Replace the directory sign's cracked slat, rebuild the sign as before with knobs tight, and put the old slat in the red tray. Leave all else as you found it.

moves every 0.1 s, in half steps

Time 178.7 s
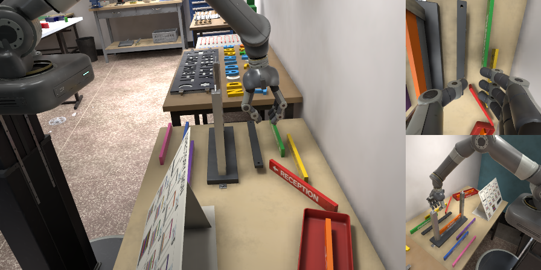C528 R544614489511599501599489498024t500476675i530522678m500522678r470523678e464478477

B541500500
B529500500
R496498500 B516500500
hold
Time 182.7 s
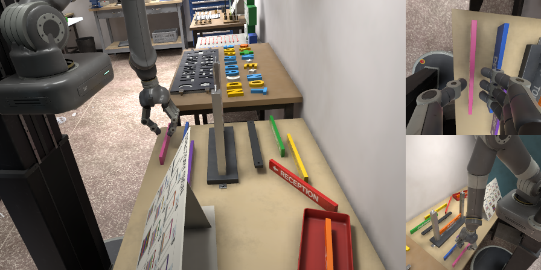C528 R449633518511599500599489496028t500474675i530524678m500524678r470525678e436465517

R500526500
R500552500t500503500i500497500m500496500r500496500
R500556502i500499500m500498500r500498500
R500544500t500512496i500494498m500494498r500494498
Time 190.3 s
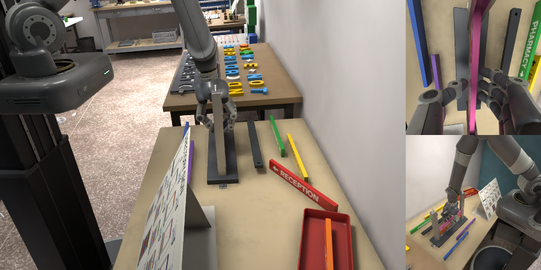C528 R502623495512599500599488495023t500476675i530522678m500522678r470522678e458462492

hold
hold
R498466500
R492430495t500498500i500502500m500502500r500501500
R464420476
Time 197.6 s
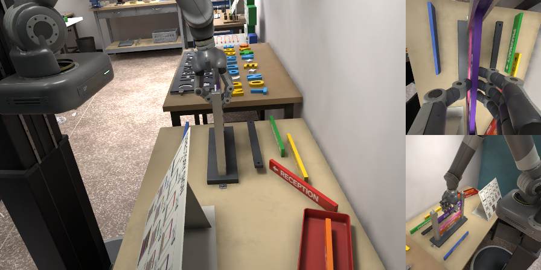C528 R502598496512599499599488496006t500486674i530514678m500514677r470515677e444447487

R498576500
R498554500
R500532498t500521490i500487494m500488495r500488495
R500514498t500507497i500495498m500496498r500496498
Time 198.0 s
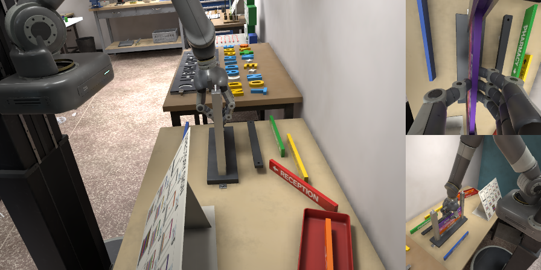C528 R502614496513599500599487496006t500485674i530514677m500514677r470515677e453455489

Rt500499500i500501500m500501500r500501500
Rt500498500i500502500m500502500r500502500
Rt500497500i500503500m500503500r500503500
Rt500496500i500504500m500504500r500504500
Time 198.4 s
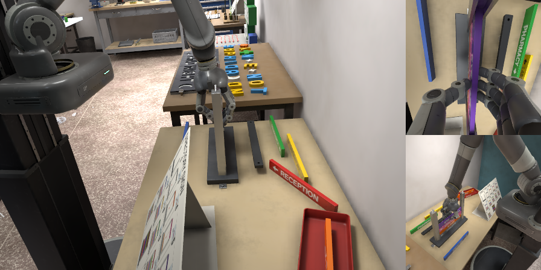C528 R502614496513599500599487496010t500483674i530516678m500517677r470517677e453455489

Rt500493500i500506500m500506500r500506500
Rt500493501
hold
hold
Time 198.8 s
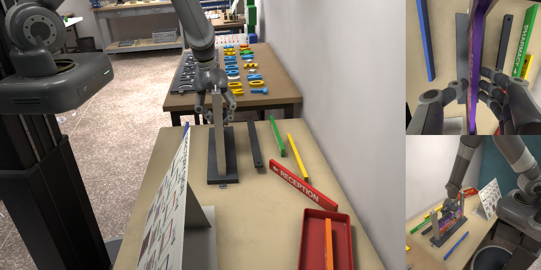C528 R502614496513599500599487496023t500476675i530522678m500523677r470523677e453455489

Rm500501501r500500501
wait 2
R500466500
R494432504t500498501i500502501m500501500r500502500e446458500
R465422520
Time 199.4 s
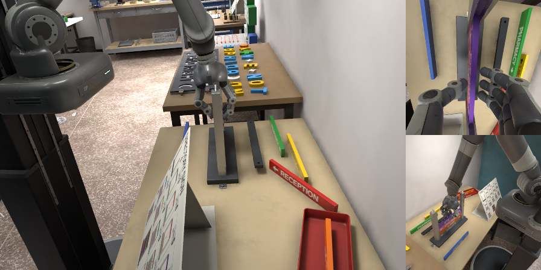C528 R502607496513599500599487496025t500475675i530523678m500524678r470523678e448450488

R437438540
R421492552498500502500i500501500
R416550554t500499500
R418582554
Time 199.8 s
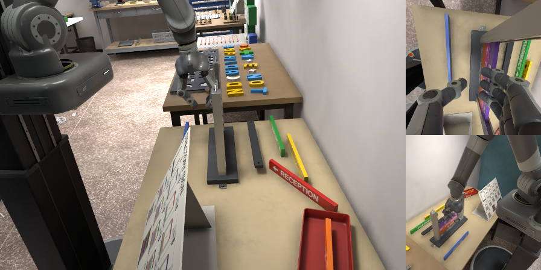C528 R486604506512599500599488496027t500474676i530524678m500524678r470525678e436447495

R421588552500500502500
R425588545
R435586541
R458578529
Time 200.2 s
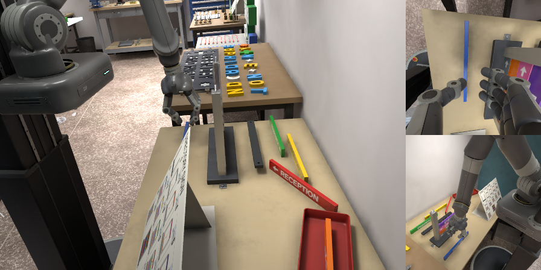C528 R470624516512599499599488496028t500473676i530525678m500524678r470525678e439459509

R481562511
R494534502502500502500
hold
R500500500
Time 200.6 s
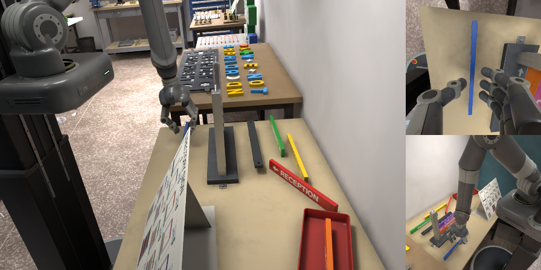C528 R467633518511599500599489496028t500473676i530525678m500524678r470525678e444467512

hold
hold
hold
R500524498
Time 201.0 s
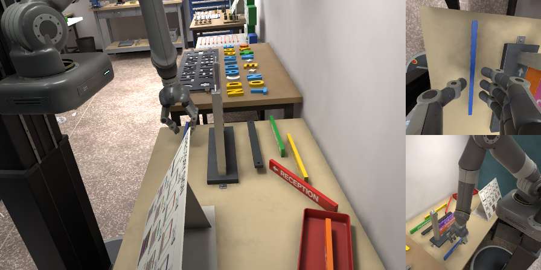C528 R467633518511599500599489496028t500473676i530525678m500524678r470525678e445467512

R500550498t500504500i500496500m500496500r500496500
R500556500t500509498i500495499m500495499r500495499
R500546500t500504500i500496500m500497500r500496500
R498524500t500505500i500495500m500495500r500495500
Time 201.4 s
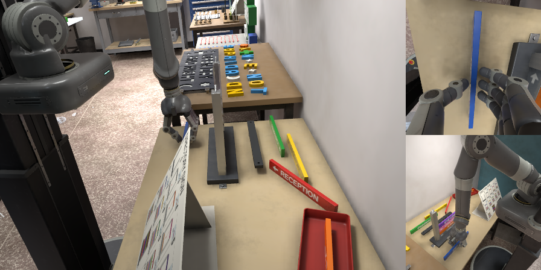C528 R467644518511599499599489496019t500479675i530521678m500521678r470521678e451477514

R500506500t500504500i500495500m500496500r500495500
Ri500495500m500495500r500495500
Rt500505500i500495500m500495500r500495500
Rt500505498i500497499m500497499r500497499
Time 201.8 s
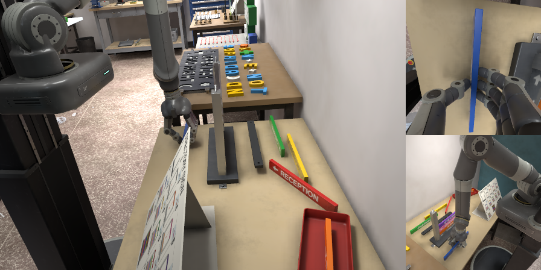C528 R467645518511599500599489496011t500482676i530516678m500516678r470516678e452477514

Rt500516493i500491497m500492497r500492497
Rt500527486i500486494m500486494r500486494
R500494500t500527486i500486494m500486494r500486494
R500468500i500485493m500485494r500485493
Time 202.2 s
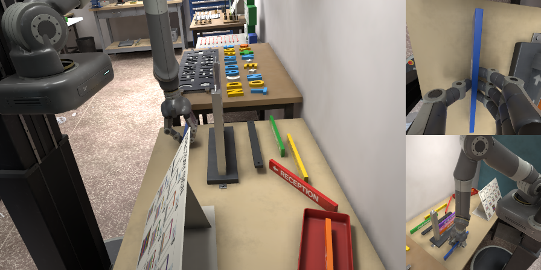C528 R467645518511599500599489496006t500485675i530514678m500514677r470514678e452477514

R500436498i500485494r500485494
R504412496t500525487m500486494
R512402493
R525394484
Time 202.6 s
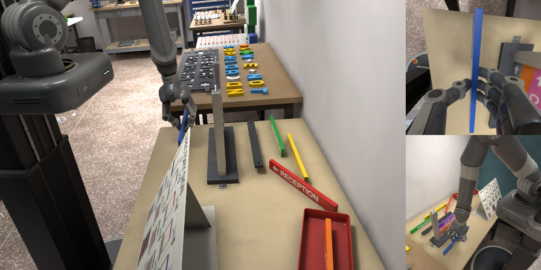C528 R469627517511599500599489496006t500485675i530514678m500514677r470514677e442461509

R537388477500500500500
R544384473
R544384471500500500500
R544384473
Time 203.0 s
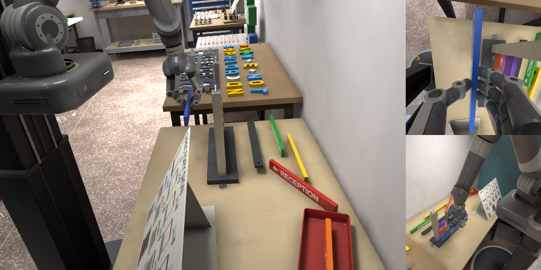C528 R477601512512599501599488496006t500485675i530514678m500514677r470514677e429444496

R544384471500500500500
R546384473
R546384473500500500500
R546384471
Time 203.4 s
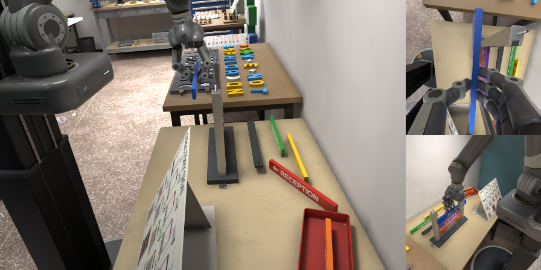C528 R487576506512599503599488496006t500485675i530514678m500514677r470514677e417433480

R548392469
R562430462500500498500
R571476459
R552518470e534516530
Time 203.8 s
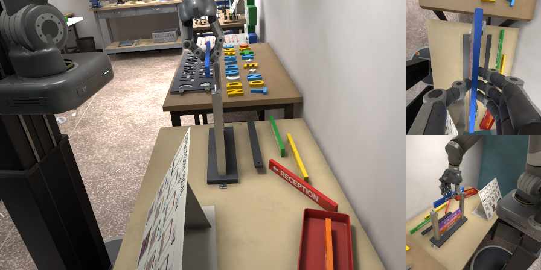C528 R499560497513599503599487496006t500485675i530514678m500514677r470514677e416430472

R523538488
R504528498
hold
hold
